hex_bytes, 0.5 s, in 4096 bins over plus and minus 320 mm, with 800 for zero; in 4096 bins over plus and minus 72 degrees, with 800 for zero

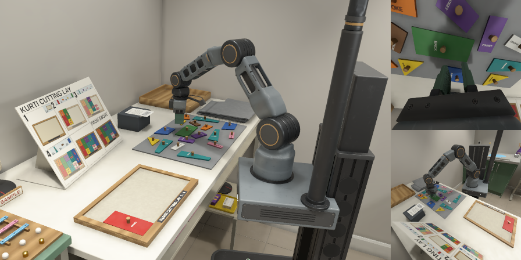R -43 581 1476, 0 100 -1, -2 -1 -100, 25. Base. Camera 651, 2 39 92, 100 -5 0

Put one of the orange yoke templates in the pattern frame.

8624A382F8027FEAEDBAF800800800
